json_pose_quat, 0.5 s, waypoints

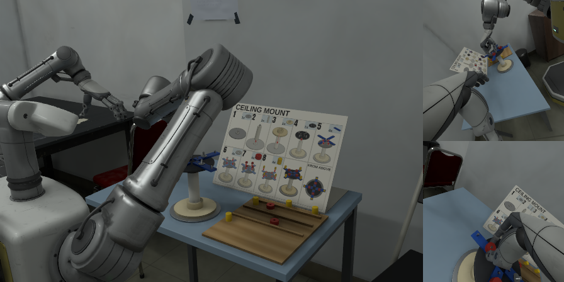R 557 77 182, 0 0 -100, 99 14 0, 7, tips 16 34 134, 18 66 135, 7 49 68, -11 46 60. L 509 449 235, 0 0 -100, -36 93 0, 104, tips 6 35 118, 25 -136 118, 7 -137 118, -12 -138 114. Base. Camera -252 -830 611, 68 66 -31, 68 -73 -5
{"right": {"position": [0.557, 0.077, 0.182], "rotation": [0.001, -0.654, -0.756, 0.002], "gripper": 0.007, "thumb": [0.016, 0.034, 0.134], "index": [0.018, 0.066, 0.135], "middle": [0.007, 0.049, 0.068], "ring": [-0.011, 0.046, 0.060]}, "left": {"position": [0.509, 0.449, 0.235], "rotation": [0.002, 0.182, -0.983, 0.002], "gripper": 0.104, "thumb": [0.006, 0.035, 0.118], "index": [0.025, -0.136, 0.118], "middle": [0.007, -0.137, 0.118], "ring": [-0.012, -0.138, 0.114]}, "base": [0.000, 0.000, 0.000]}

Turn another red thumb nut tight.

{"right": {"rotation": [0.001, -0.685, -0.729, -0.001], "gripper": 0.000, "thumb": [0.021, 0.073, 0.115], "index": [0.025, 0.027, 0.113]}, "left": {"position": [0.509, 0.448, 0.235], "rotation": [0.002, 0.177, -0.984, 0.003], "thumb": [0.006, 0.035, 0.117], "ring": [-0.012, -0.137, 0.115]}}
